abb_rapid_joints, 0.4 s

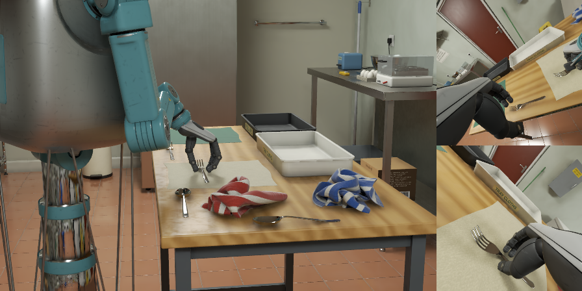R joints 8 6 -45 104 -28 -95 75, 370 -102 20, 0 0 -100, 82 -57 0, 20, tips 15 29 124, 22 64 125, 4 65 125. L joints 15 34 -26 144 24 -101 35, 350 176 200, -1 0 -100, -97 23 1, 45, tips 15 -17 124, 21 -77 125, 4 -77 125. Torso joints 459. Base. Camera -715 -1369 437, 66 73 -21, 74 -67 -1
T_ROB_R: MoveAbsJ [7.5,6.4,-44.9,103.7,-28.1,-95.1,75.2], vmax, fine, tool0;
T_ROB_R: g_MoveTo 20.4;
T_ROB_R: Set_thumb [15.1,29.1,124.4];
T_ROB_R: Set_index [21.6,64.3,125.3];
T_ROB_R: Set_middle [3.8,64.7,124.9];
T_ROB_L: MoveAbsJ [15.5,34.3,-26.3,143.8,23.5,-100.6,34.8], vmax, fine, tool0;
T_ROB_L: g_MoveTo 45.3;
T_ROB_L: Set_thumb [15.4,-16.7,123.9];
T_ROB_L: Set_index [21.0,-76.9,125.1];
T_ROB_L: Set_middle [4.3,-77.1,125.2];
Set_torso [458.6];
Set_base [0.0,0.0,0.0];

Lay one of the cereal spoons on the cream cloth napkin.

T_ROB_R: MoveAbsJ [7.8,6.2,-44.7,105.8,-28.1,-97.1,73.8], vmax, fine, tool0;
T_ROB_R: g_MoveTo 21.4;
T_ROB_R: Set_thumb [15.2,28.3,124.4];
T_ROB_R: Set_index [21.5,64.0,125.3];
T_ROB_R: Set_middle [3.8,65.1,124.9];
T_ROB_L: g_MoveTo 45.5;
T_ROB_L: Set_thumb [15.5,-16.4,124.0];
T_ROB_L: Set_index [21.0,-77.0,125.1];
T_ROB_L: Set_middle [4.3,-77.0,125.2];
Set_base [0.0,0.3,0.0];
